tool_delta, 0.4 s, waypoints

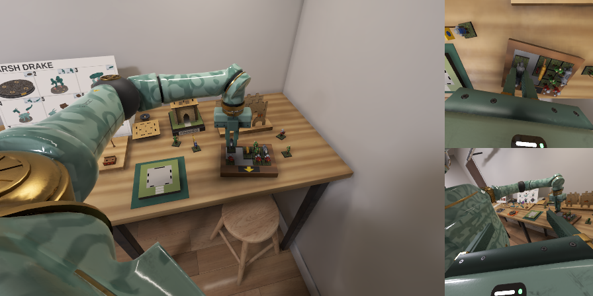R 291 185 47, -86 7 51, 51 12 85, 110. L 31 455 501, 0 100 -6, 100 0 -1, 13. Base. Head 41 44. Camera 1382, 0 69 72, 100 0 0

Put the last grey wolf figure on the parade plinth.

R500500500500500500500 L502500523500498500496 B500500500
